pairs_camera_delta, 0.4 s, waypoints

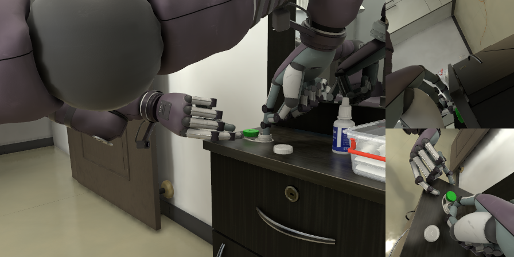R 171 11 580, 8 99 7, -31 -4 95, 0, tips 34 88 106, 30 119 139, 6 31 67, -9 30 62, -21 30 57. L 75 5 675, 98 15 11, -8 -19 98, 35, tips 15 -7 139, 15 -78 140, 6 -35 80, -9 -32 70, -22 -32 63. Camera 789, -4 -98 -21

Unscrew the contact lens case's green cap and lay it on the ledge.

R: position x=+0 y=+6 z=+0 rotation rx=-1.5 ry=+0.2 rz=-0.6 thumb thumb_x=+0 thumb_y=+0 thumb_z=+0 index index_x=-1 index_y=-4 index_z=+2 middle middle_x=+0 middle_y=+0 middle_z=+0 ring ring_x=+0 ring_y=+0 ring_z=+0 little little_x=+0 little_y=+0 little_z=+0 | L: position x=+32 y=+1 z=-7 rotation rx=-0.3 ry=+2.8 rz=+0.5 grip=+1 thumb thumb_x=+0 thumb_y=+0 thumb_z=+0 index index_x=+0 index_y=+0 index_z=+0 middle middle_x=+1 middle_y=+0 middle_z=+0 ring ring_x=+0 ring_y=+0 ring_z=+0 little little_x=+0 little_y=+0 little_z=+0
